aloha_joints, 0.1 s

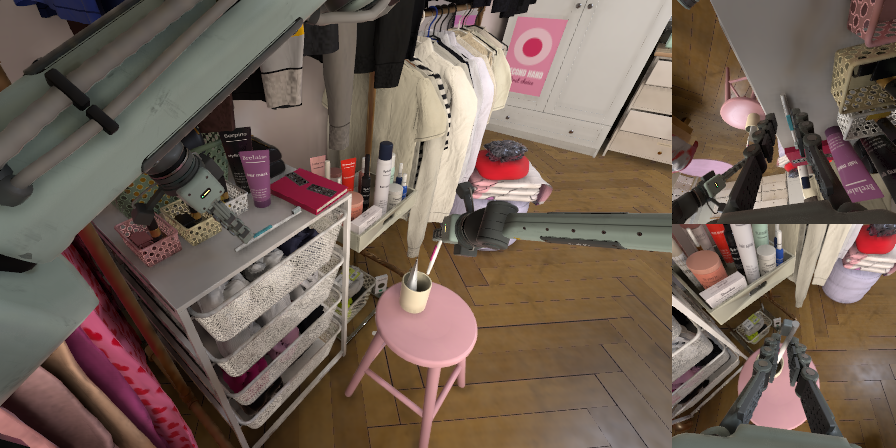R joints 89 6 -125 65 -127 24 -101, 768 66 667, 64 33 -70, 35 -93 -12, 12. L joints 116 -15 122 121 103 68 58, 483 404 776, 40 -11 -91, 26 97 -1, 24. Torso joints 278. Head 26 38. Camera 146 38 1151, 71 35 -62, 44 -90 0
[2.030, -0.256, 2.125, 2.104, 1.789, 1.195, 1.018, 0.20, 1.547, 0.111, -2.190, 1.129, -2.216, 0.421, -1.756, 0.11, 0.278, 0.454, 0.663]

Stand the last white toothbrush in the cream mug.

[2.026, -0.253, 2.119, 2.100, 1.785, 1.188, 1.027, 0.20, 1.483, 0.082, -2.168, 1.043, -2.217, 0.401, -1.797, 0.06, 0.279, 0.454, 0.661]
